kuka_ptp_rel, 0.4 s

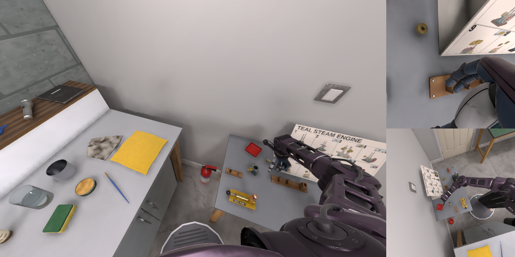R joints 32 62 -57 60 61 -75 74, 344 -498 95, -38 37 -85, 8 -90 -43, 57, tips 13 5 104, 20 75 105, 5 74 105, -8 34 56, -18 33 51. Torso joints 808. Base. Camera 128 -18 767, 65 -11 -75, -17 -99 0

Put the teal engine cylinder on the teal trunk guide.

PTP_REL {A1 8.42, A2 -7.03, A3 -15.82, A4 3.49, A5 -7.71, A6 -4.91, A7 25.72}
GRIP(57.4)
